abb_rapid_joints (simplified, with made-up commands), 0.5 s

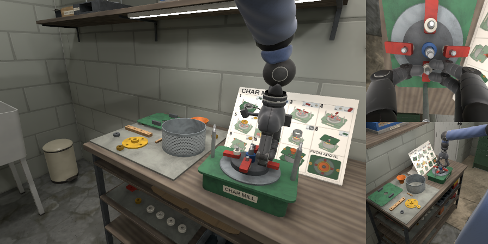R joints 104 46 -125 75 -67 15 101, 894 -511 111, 4 1 -100, 94 33 4, 9, tips 0 -18 158, 15 14 160, -15 14 159. Torso joints 738. Base. Camera 351 -758 433, 61 71 -35, 76 -65 1
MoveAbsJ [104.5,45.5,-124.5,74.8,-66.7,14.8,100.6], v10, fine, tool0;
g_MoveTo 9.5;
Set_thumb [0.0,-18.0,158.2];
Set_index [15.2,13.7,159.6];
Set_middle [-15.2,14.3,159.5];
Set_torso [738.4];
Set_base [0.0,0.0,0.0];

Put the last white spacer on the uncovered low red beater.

MoveAbsJ [104.4,45.5,-124.6,74.8,-66.6,14.8,100.6], v10, fine, tool0;
g_MoveTo 20.1;
Set_thumb [0.0,-24.3,158.2];
Set_index [15.2,19.5,159.5];
Set_middle [-15.2,20.3,159.6];
